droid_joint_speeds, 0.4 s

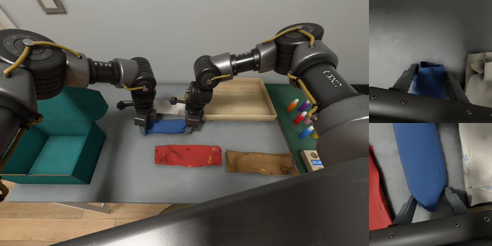R joints 88 24 -109 104 -60 -7 91, 494 -122 16, 4 19 -98, 97 -23 0, 60. L joints 95 -4 -123 78 -66 9 59, 540 59 16, 3 14 -99, 92 -39 -3, 60. Torso joints 710. Base. Head -14 55. Camera 120 -17 595, 56 -14 -82, -24 -97 0

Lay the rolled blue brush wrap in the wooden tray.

[0.00, 0.00, 0.00, 0.00, 0.00, 0.00, 0.00, 0.51, 0.00, 0.00, 0.00, 0.00, 0.00, 0.00, 0.00, 0.53, 0.000, 0.000, 0.000, 0.000, 0.00, 0.00]
